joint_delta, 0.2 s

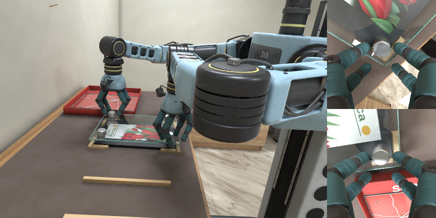R joints 79 21 -72 70 75 -99 55, 562 -112 816, 0 0 -100, 99 -16 0, 33, tips 18 -25 131, 19 24 131, -19 24 131, -19 -24 131. L joints 87 34 -88 122 -92 91 -56, 355 64 814, 0 0 -100, -81 -58 0, 33, tips 19 25 131, 19 -25 131, -19 -24 131, -19 24 131. Torso joints 552. Base. Camera 410 653 1118, -3 -94 -35, -100 1 7

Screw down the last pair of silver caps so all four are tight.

R521486470461516523139499t500499500i500500500m500500500r500500500 L494481500502494502866499t500500500i500500500m500500500r500500500 T502 B500500500
